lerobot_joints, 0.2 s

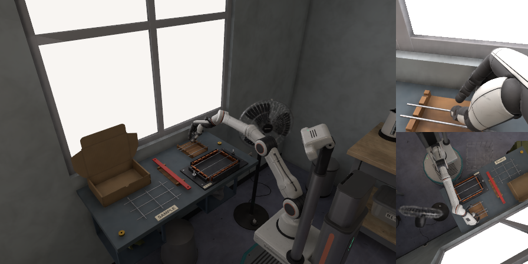R joints 8 43 52 24 55 -22, 902 44 61, 12 55 -83, 99 -13 6, 0, tips 21 52 176, 23 82 178, 9 62 105, -14 57 94, -31 56 84. Torso joints 293. Base. Camera -381 1093 1101, 65 -56 -51, -66 -75 0
{"j1.pos": 8.2, "j2.pos": 43.1, "j3.pos": 51.6, "j4.pos": 24.1, "j5.pos": 54.8, "j6.pos": -21.8, "grip.pos": 0, "thumb_x.pos": 21.3, "thumb_y.pos": 51.7, "thumb_z.pos": 176.4, "index_x.pos": 22.9, "index_y.pos": 81.5, "index_z.pos": 178.3, "middle_x.pos": 9.2, "middle_y.pos": 61.5, "middle_z.pos": 105.0, "ring_x.pos": -13.7, "ring_y.pos": 56.9, "ring_z.pos": 93.9, "little_x.pos": -30.6, "little_y.pos": 55.9, "little_z.pos": 84.2, "t1.pos": 292.5, "forward.pos": 0.0, "left.pos": 0.0, "turn_left.pos": 0.0}

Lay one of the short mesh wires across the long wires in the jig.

{"j1.pos": 8.1, "j2.pos": 42.7, "j3.pos": 54.6, "j4.pos": 26.0, "j5.pos": 52.1, "j6.pos": -22.7, "grip.pos": 0, "thumb_x.pos": 21.1, "thumb_y.pos": 51.6, "thumb_z.pos": 176.4, "index_x.pos": 23.2, "index_y.pos": 81.9, "index_z.pos": 178.4, "middle_x.pos": 9.2, "middle_y.pos": 62.0, "middle_z.pos": 104.7, "ring_x.pos": -13.8, "ring_y.pos": 56.2, "ring_z.pos": 93.4, "little_x.pos": -29.9, "little_y.pos": 56.1, "little_z.pos": 83.9, "t1.pos": 292.5, "forward.pos": 0.0, "left.pos": 0.0, "turn_left.pos": 0.0}
